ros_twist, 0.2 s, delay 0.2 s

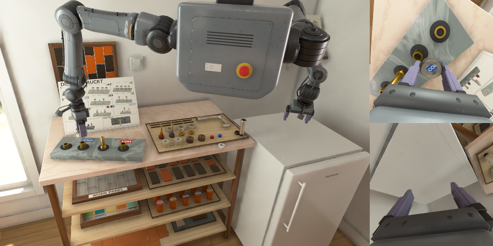R 389 -359 188, 47 0 -88, 0 100 0, 94. L 87 685 100, 0 0 -100, 67 74 0, 55. Base. Camera -861 -42 766, 86 18 -48, 23 -97 4

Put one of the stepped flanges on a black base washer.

right_twist: {linear: {x: 0.000, y: 0.000, z: 0.000}, angular: {x: 0.00, y: 0.00, z: 0.00}}
right_gripper: {position: 0.094}
left_twist: {linear: {x: -0.026, y: 0.032, z: -0.068}, angular: {x: 0.00, y: 0.00, z: 0.00}}
left_gripper: {position: 0.045}
cmd_vel: {linear: {x: 0.000, y: 0.000}, angular: {z: 0.00}}
